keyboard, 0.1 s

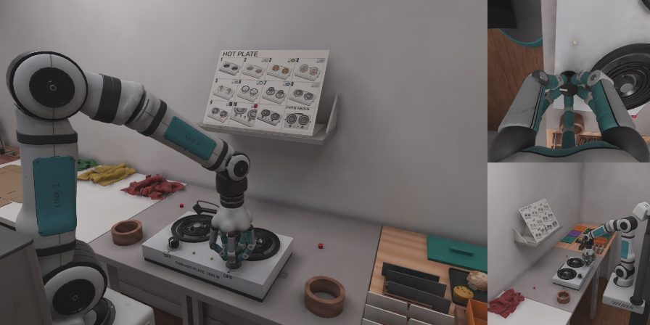R -31 513 729, 0 100 -1, 96 0 28, 24, tips 0 -19 146, 19 -6 146, 12 16 146, -12 16 146, -18 -6 146. Base. Camera 609, 0 33 94, 100 1 0

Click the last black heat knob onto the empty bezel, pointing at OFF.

> f1 x15
